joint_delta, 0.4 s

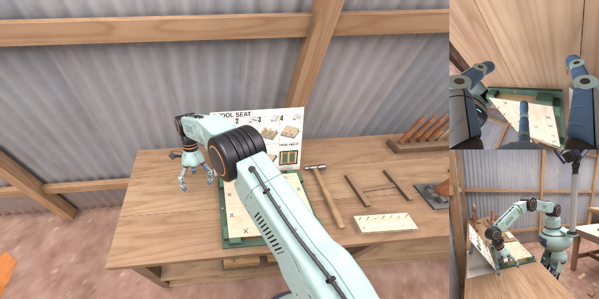R joints -25 67 50 5 80 71, 509 282 863, -38 -5 -92, 63 -74 -23, 117, tips 0 -63 147, 71 41 147, -47 27 147. Torso joints 313. Base. Head -5 48. Camera 47 203 1564, 67 -6 -74, -9 -100 0

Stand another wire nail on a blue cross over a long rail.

R486485523463458360483t500508500i500500500m517490490 B500500500
